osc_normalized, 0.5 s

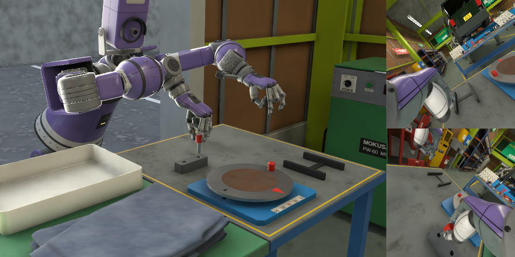R 513 -90 95, 0 0 -100, 100 10 0, 6, tips 15 31 124, 16 61 125, 7 44 65, -10 41 57. L 655 113 153, 40 -8 -91, -90 18 -41, 0, tips 22 -44 80, 17 -49 125, 6 -44 75, -11 -71 121. Base. Camera 1135 -1159 505, -49 82 -30, 85 52 1

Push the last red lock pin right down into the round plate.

[0.383, -0.377, 0.180, 0.001, 0.001, -0.046, 1.00, 0.000, 0.000, 0.000, 0.000, 0.000, 0.000, 0.000, 0.006, -0.011, 0.000, 0.006, -0.004, 0.000, 0.000, 0.000, 0.000, 0.000, 0.000, 1.00, 0.000, 0.000, 0.000, 0.000, 0.000, 0.000, 0.000, 0.000, 0.000, 0.000, 0.000, 0.000, 0.000, 0.000, 0.000]
